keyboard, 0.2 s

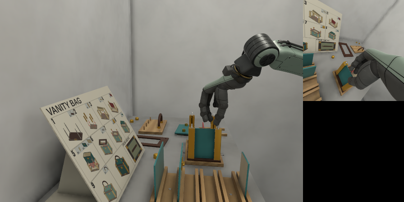R 201 200 750, -8 99 6, -45 -9 89, 20, tips 19 37 148, 31 75 150, 8 76 150, -13 48 80. Base. Camera 373, 0 18 98, 100 1 0

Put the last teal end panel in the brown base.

> d4 f2 s16 q5 l1
